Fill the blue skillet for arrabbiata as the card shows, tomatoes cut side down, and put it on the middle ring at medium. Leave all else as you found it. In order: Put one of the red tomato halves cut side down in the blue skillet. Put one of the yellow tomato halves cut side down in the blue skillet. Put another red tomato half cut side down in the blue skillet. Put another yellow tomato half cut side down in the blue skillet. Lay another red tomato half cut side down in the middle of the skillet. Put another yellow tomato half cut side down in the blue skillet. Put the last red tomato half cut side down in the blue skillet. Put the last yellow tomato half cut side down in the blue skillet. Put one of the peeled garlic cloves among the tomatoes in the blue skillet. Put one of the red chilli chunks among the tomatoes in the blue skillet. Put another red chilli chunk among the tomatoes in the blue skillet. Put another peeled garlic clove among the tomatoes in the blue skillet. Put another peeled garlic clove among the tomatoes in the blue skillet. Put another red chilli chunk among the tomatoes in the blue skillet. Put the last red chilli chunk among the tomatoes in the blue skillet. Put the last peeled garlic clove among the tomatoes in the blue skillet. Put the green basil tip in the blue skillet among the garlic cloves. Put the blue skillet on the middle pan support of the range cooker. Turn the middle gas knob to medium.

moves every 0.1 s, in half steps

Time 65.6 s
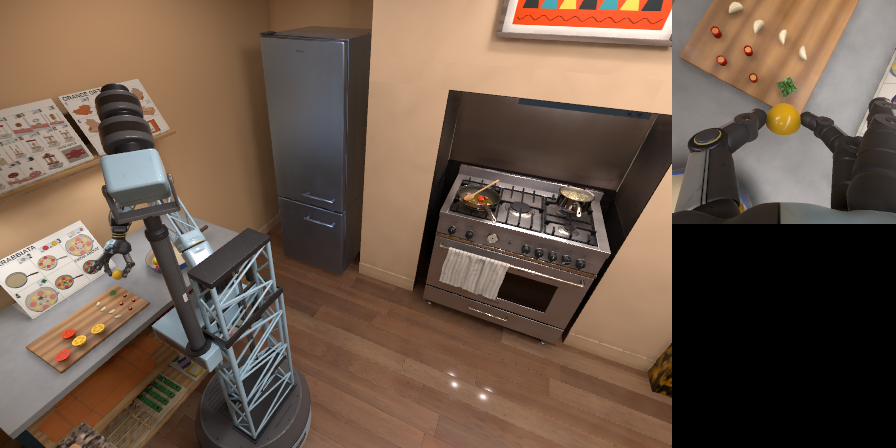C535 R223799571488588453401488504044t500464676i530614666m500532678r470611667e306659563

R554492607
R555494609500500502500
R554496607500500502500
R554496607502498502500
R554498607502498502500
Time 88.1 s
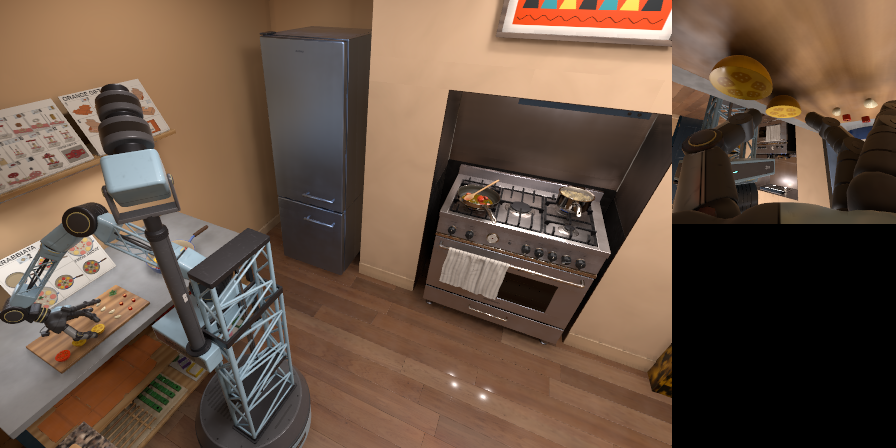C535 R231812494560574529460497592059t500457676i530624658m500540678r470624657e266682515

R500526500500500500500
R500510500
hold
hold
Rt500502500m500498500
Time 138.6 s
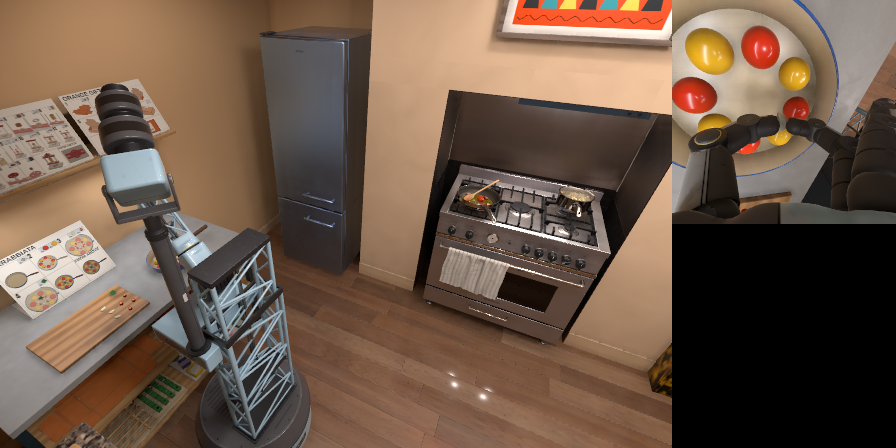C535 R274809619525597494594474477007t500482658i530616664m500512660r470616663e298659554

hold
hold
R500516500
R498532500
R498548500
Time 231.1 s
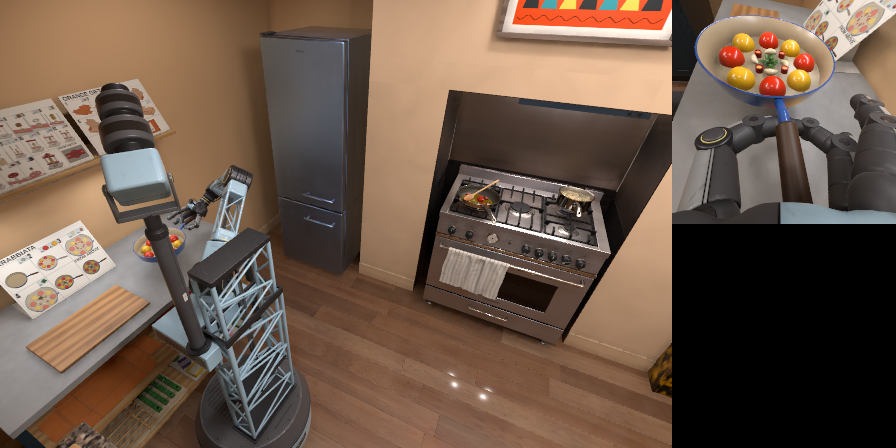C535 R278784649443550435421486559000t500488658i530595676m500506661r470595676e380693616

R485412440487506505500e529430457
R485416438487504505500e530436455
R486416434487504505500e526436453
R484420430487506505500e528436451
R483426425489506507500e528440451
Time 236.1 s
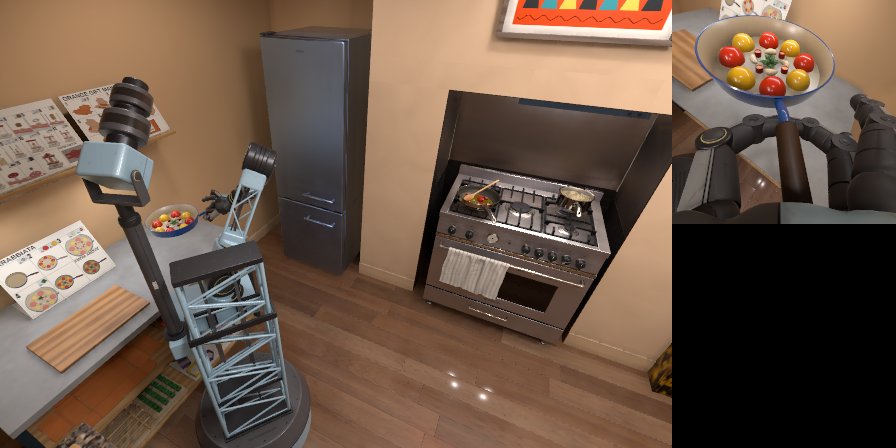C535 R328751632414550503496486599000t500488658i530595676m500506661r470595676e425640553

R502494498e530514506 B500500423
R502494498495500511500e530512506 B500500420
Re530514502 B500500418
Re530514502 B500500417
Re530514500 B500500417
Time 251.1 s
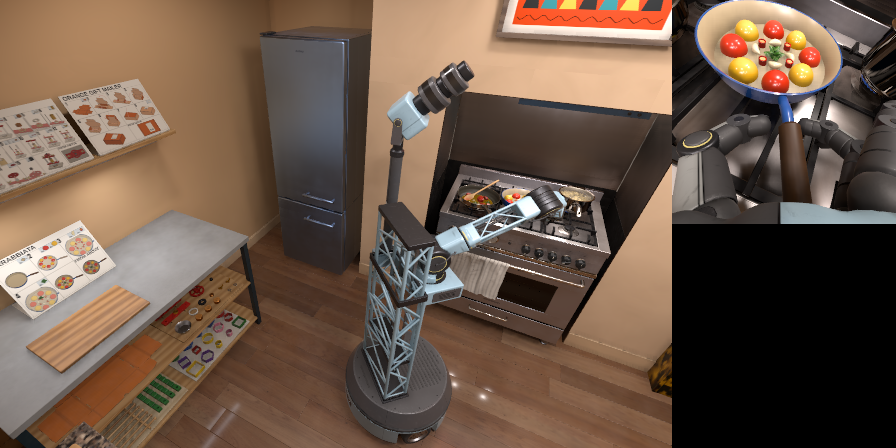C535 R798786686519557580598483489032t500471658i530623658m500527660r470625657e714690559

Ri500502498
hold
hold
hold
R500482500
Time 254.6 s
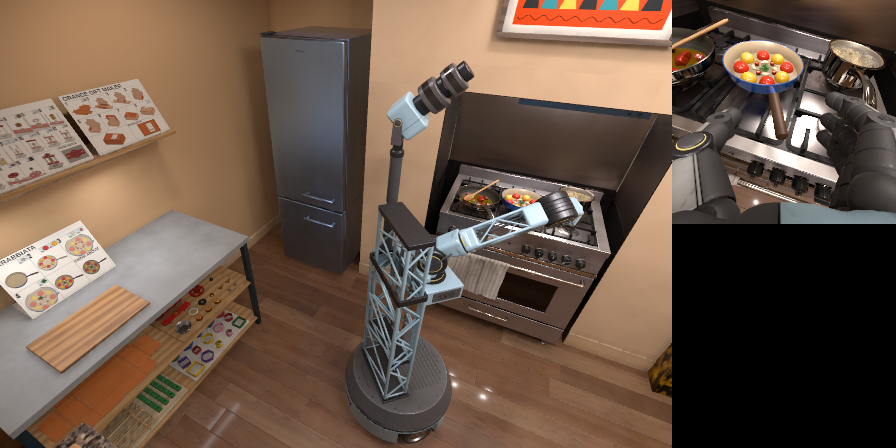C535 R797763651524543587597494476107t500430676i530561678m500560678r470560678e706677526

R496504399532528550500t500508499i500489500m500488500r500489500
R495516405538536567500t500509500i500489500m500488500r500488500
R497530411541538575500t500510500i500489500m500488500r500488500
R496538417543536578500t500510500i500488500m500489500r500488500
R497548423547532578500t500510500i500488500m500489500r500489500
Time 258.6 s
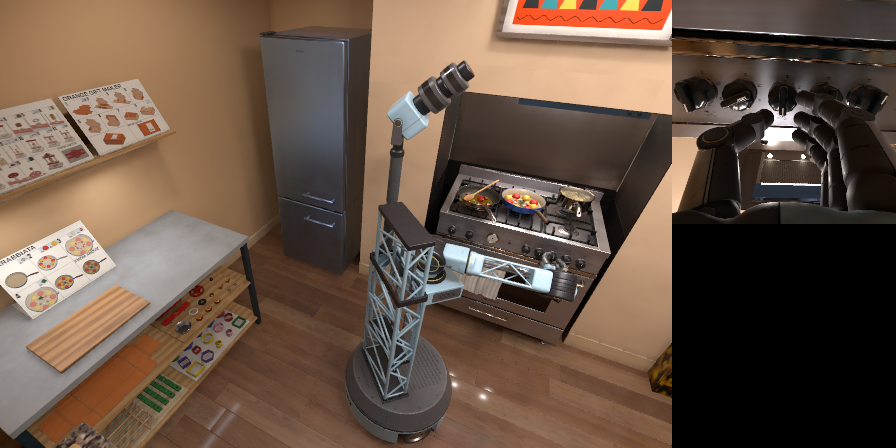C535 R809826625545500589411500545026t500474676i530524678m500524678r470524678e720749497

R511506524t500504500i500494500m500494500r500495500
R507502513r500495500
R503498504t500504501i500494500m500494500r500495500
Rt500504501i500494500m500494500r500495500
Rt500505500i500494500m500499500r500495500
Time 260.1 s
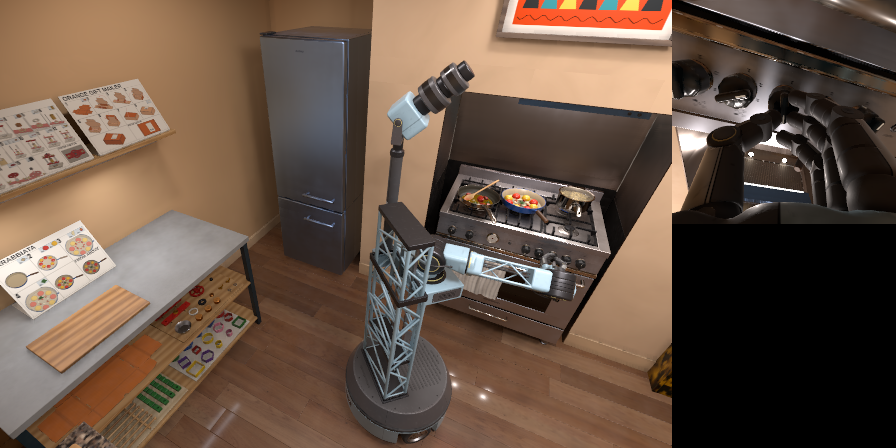C535 R810827628546501589414528544005t500485675i530514679m500513677r470500673e721750500

R493502511464500429500m500490496
R493502511464500427500t500522490i500480492m500489496
R495504511465500425500t500522489m500488495r500499500e503508508
R495506509465498425500e503508508
R497506510465498425500t500522489i500479491r500499500e501508506
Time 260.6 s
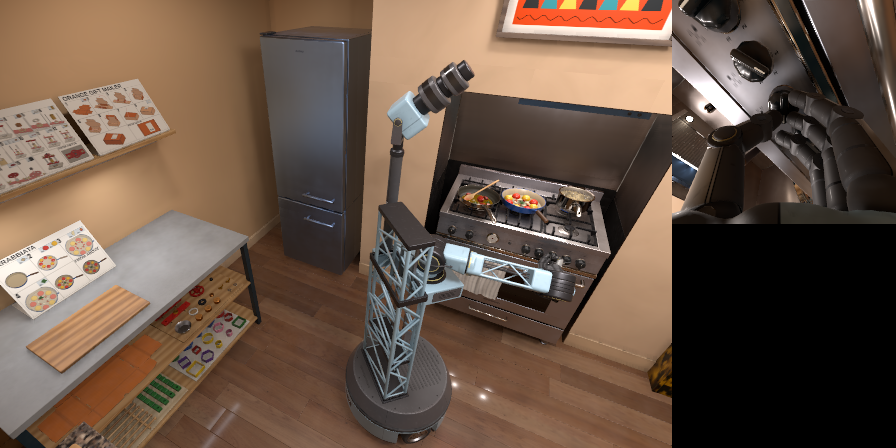C535 R809828628546501589446580527005t500485675i530514679m500513677r470498673e721751499

R497506510464500427500
R499506510464500427500
R499508508465498425500
R501508508465498425500
R501506506464498429500
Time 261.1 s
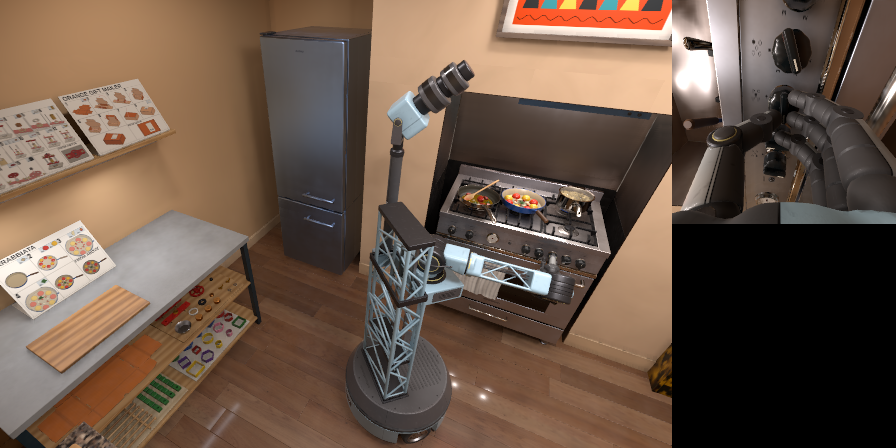C535 R808830628546500589507600496005t500485675i530514679m500513677r470498673e721754499

R503506504471498440500
R503504504479498455500
R501502506489498474500
hold
hold
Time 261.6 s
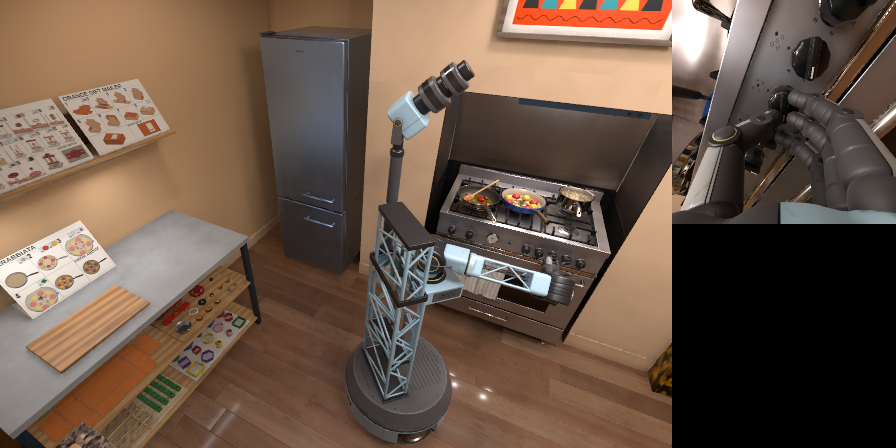C535 R808831628546500589538591480005t500485675i530514679m500513677r470498673e721755499

Rt500517492i500484494m500490496
Rt500506498i500494498m500497499
Rt500499500i500501500m500501500
R501500506r500501500
Rt500499500i500501500m500501500r500502500
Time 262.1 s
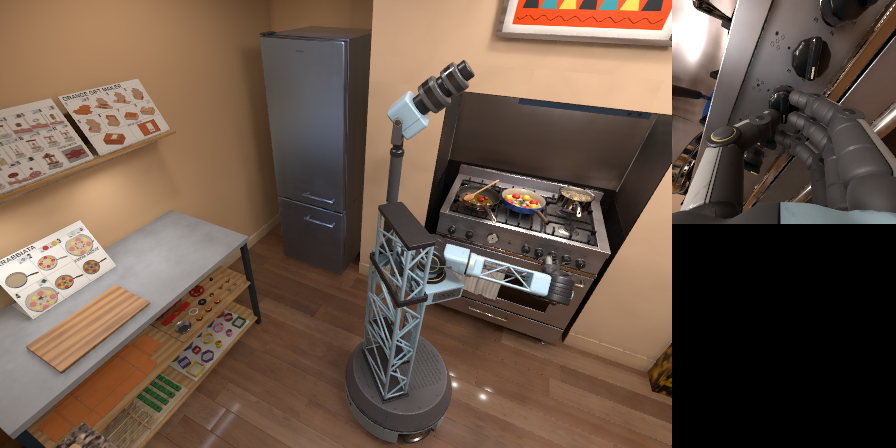C535 R808831628546500589538590480008t500484675i530515679m500515677r470498673e721755499

Rt500499500i500501500
Rt500497500i500503500m500503500r500504501
Rt500493500i500509500m500508500r500512503
Rt500491500i500509500m500510501r500518504
Rt500494500i500507499m500511501r500517503
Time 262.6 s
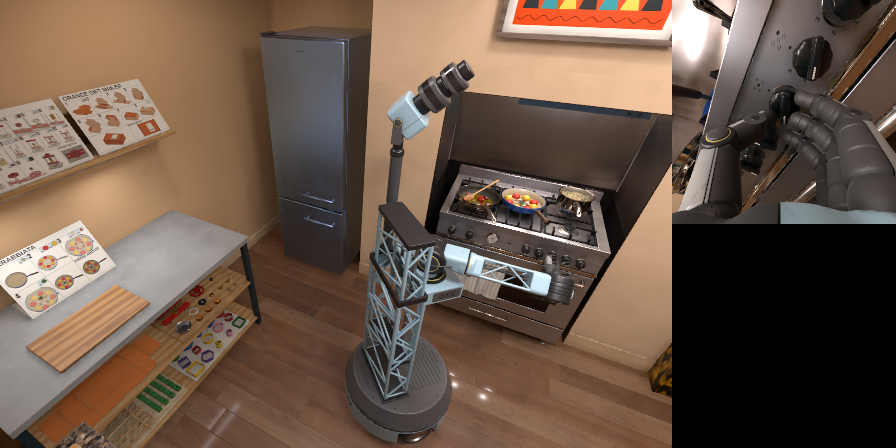C535 R809830629546500589538590481019t500477675i530523679m500519676r470512676e721755499

Rt500498500i500501499m500511502r500511502
Ri500498499m500510502r500506501
Rm500500501r500503501
Ri500498500m500495500r500502501
Rm500493500
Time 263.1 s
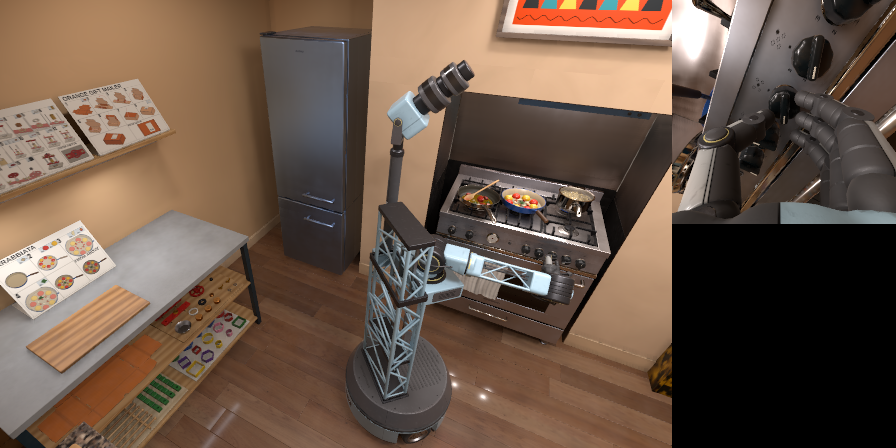C535 R809831629546500589538590481026t500476675i530522678m500525678r470521678e721755500

hold
hold
R495500489
R489500476
R481498459
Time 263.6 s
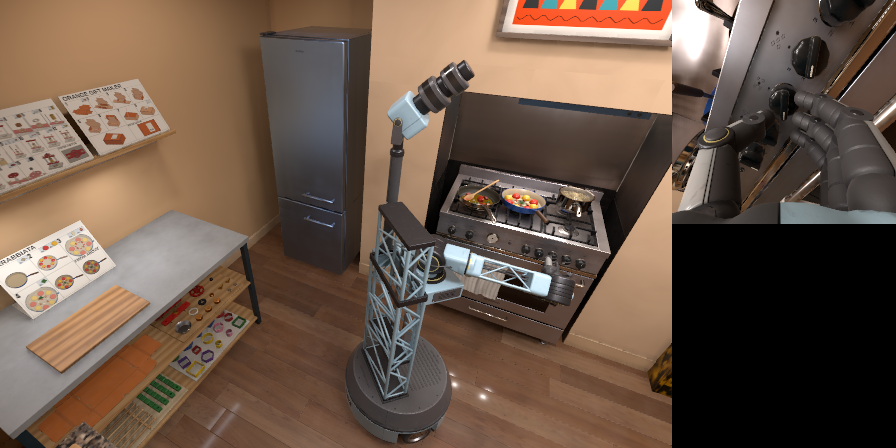C535 R807831626546500589538590480023t500476675i530522678m500522678r470521678e720755498

R474498449t500498500i500503500m500502500r500503500
R470498444t500494500i500506500m500506500r500507500
R472500444500500500500t500491500i500509500m500509500r500510500
R472500446t500491500i500509500m500509500r500509500
R472500446i500506500
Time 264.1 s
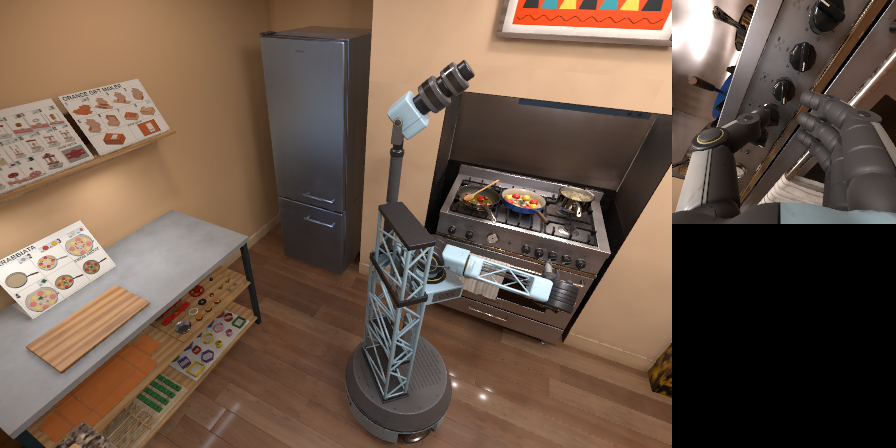C535 R800831611546500589538590480040t500467676i530531678m500531678r470531678e715751486

R472500444
R474500447
R477498459
R484500470e490486483
R492502485
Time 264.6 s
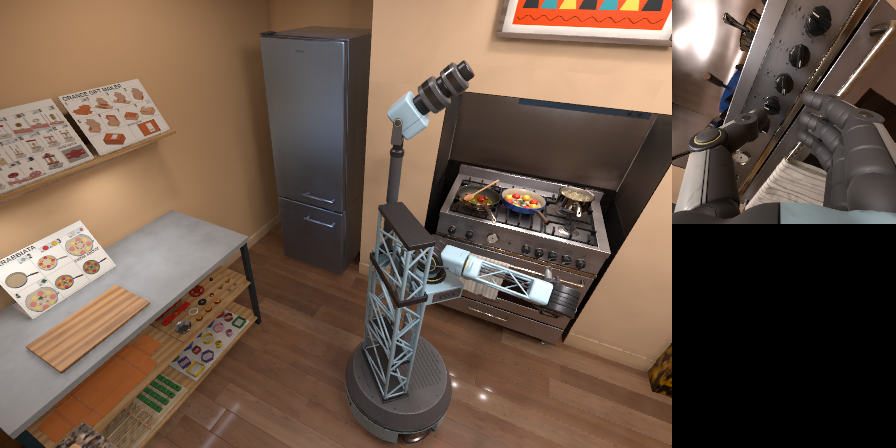C535 R794831600546500589538590480044t500465676i530533678m500532678r470532678e710748477

R499500494
hold
hold
hold
hold
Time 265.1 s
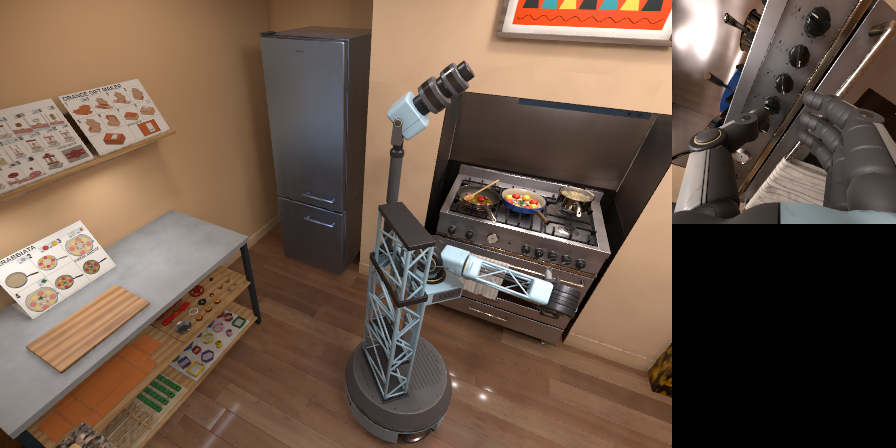C535 R794831600546500589538590480044t500465676i530533678m500533678r470532678e710747477

hold
hold
hold
hold
hold
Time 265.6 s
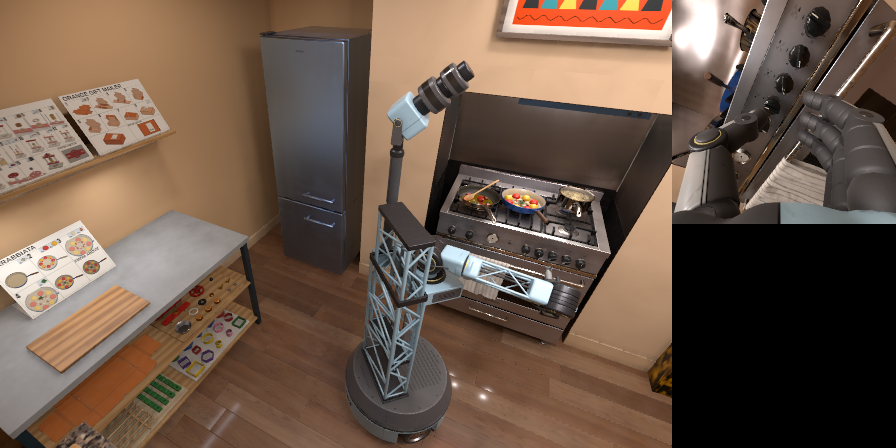C535 R794831600546500589538590480044t500465676i530533678m500533678r470532678e710747477

hold
hold
hold
hold
hold
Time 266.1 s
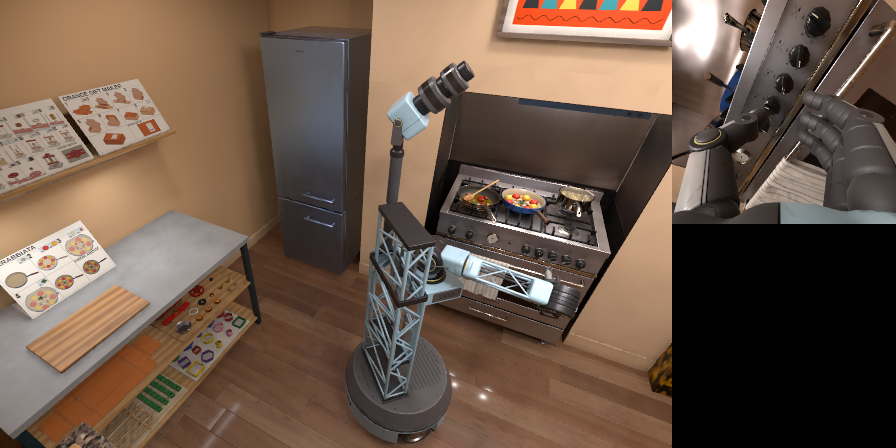C535 R794831600546500589538590480044t500465676i530533678m500533678r470532678e710747477

done
